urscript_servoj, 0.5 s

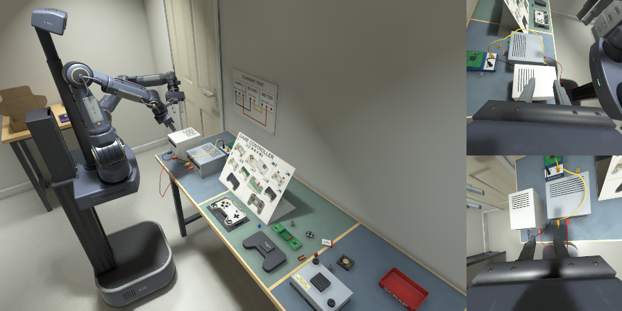R joints -97 26 -86 124 34 36 -15, 392 -68 312, 38 30 -88, 11 -95 -28, 35. L joints 48 61 79 80 -32 81 -60, 503 158 291, -14 -72 -68, -98 2 18, 37. Torso joints 587. Base. Camera 74 -1359 980, 39 74 -56, 88 -48 -2
servoj([-1.6878, 0.4612, -1.4930, 2.1622, 0.5855, 0.6282, -0.2600]) # right
rq_move(173) # right
servoj([0.8395, 1.0684, 1.3872, 1.3997, -0.5642, 1.4137, -1.0472]) # left
rq_move(170) # left
set_torso([0.587])
set_base([0.000, 0.000, 0.0000])

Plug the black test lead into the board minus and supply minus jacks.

servoj([-1.8228, 0.3825, -1.8132, 2.0031, 0.4291, 0.8737, -0.2792]) # right
rq_move(102) # right
servoj([0.9008, 1.0009, 1.4483, 1.4437, -0.5126, 1.4494, -1.0232]) # left
rq_move(103) # left
set_base([0.000, 0.000, 0.0001])
